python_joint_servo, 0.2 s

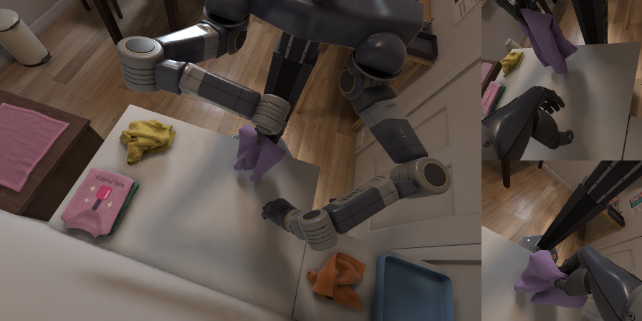R joints 12 104 -89 99 129 -88 -90, 288 3 1000, 20 -1 -98, -98 6 -20, 0, tips 14 38 125, 23 51 126, 4 52 126, -13 47 121, -27 49 109. L joints 37 83 -88 77 105 -88 -86, 481 160 903, 15 21 -97, 56 79 26, 49, tips 15 -15 124, 21 -79 125, 4 -79 125, -13 -80 122, -28 -82 109. Torso joints 547. Base. Camera 657 34 1615, -41 -9 -91, -37 92 7
right.servo_j([0.203, 1.822, -1.561, 1.736, 2.257, -1.531, -1.571])
right.gripper.move(0.000)
right.move_thumb(0.014, 0.038, 0.125)
right.move_index(0.023, 0.051, 0.126)
right.move_middle(0.004, 0.052, 0.126)
right.move_ring(-0.013, 0.047, 0.121)
right.move_little(-0.027, 0.049, 0.109)
left.servo_j([0.649, 1.447, -1.538, 1.350, 1.826, -1.541, -1.495])
left.gripper.move(0.049)
left.move_thumb(0.015, -0.015, 0.124)
left.move_index(0.021, -0.079, 0.125)
left.move_middle(0.004, -0.079, 0.125)
left.move_ring(-0.013, -0.080, 0.122)
left.move_little(-0.028, -0.082, 0.109)
torso.move(0.547)
base.move(0.000, 0.000, 0.000)

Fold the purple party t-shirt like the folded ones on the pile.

right.servo_j([0.209, 1.843, -1.524, 1.624, 2.321, -1.638, -1.626])
right.move_thumb(0.016, 0.055, 0.120)
right.move_index(0.021, 0.042, 0.122)
right.move_middle(0.004, 0.047, 0.123)
right.move_little(-0.027, 0.050, 0.109)
left.move_little(-0.028, -0.081, 0.109)
